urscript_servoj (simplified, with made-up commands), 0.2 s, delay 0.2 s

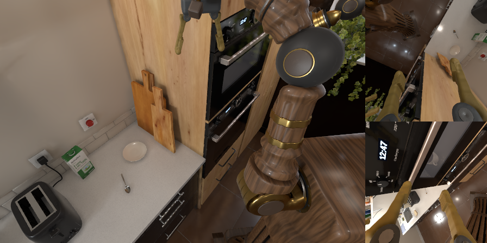R joints 150 16 54 82 -20 -42 68, 519 38 1569, 39 65 -66, -29 -59 -75, 65. L joints 171 -7 -40 65 13 -112 -35, 343 360 1664, 0 0 -100, 0 100 0, 100. Torso joints 654. Camera -158 437 1901, 69 -3 -72, -8 -100 -4
right: servoj([2.6179, 0.2730, 0.9343, 1.4330, -0.3444, -0.7400, 1.1946])
right: rq_move(90)
left: servoj([2.9927, -0.1308, -0.7023, 1.1378, 0.2250, -1.9532, -0.6026])
left: rq_move(0)
set_torso([0.654])

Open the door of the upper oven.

right: servoj([2.4802, 0.2936, 0.8901, 1.4971, -0.3303, -0.2928, 1.2058])
right: rq_move(117)
